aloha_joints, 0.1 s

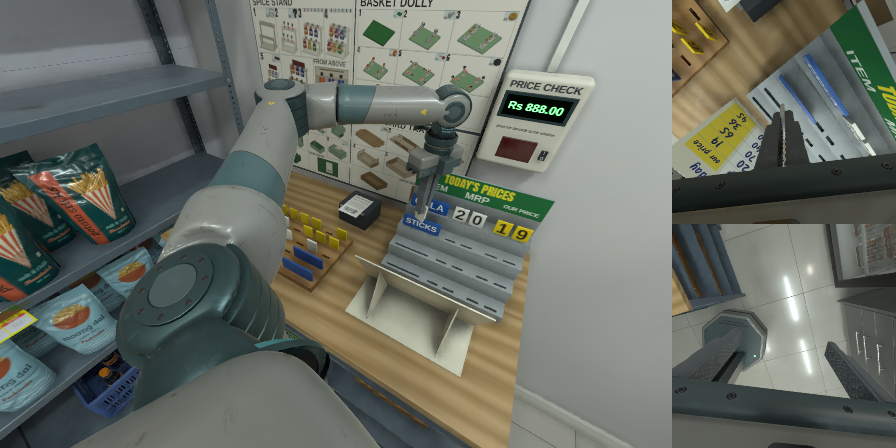R joints -14 130 20 119 -55 73 -145, 457 -391 350, 0 0 -100, 0 -100 0, 128. L joints 103 60 -100 97 -84 90 122, 599 421 213, 0 0 -100, 100 -9 0, 5. Torso joints 765. Base. Head 57 41. Camera 101 72 639, 41 64 -65, 84 -54 0
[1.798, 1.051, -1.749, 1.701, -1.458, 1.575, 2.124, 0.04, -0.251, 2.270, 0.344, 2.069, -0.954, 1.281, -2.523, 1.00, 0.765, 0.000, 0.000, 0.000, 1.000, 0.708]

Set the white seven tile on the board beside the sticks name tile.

[1.791, 0.950, -1.747, 1.628, -1.447, 1.567, 2.359, 0.00, -0.252, 2.270, 0.344, 2.069, -0.953, 1.281, -2.523, 1.00, 0.765, 0.000, 0.000, 0.000, 1.000, 0.708]
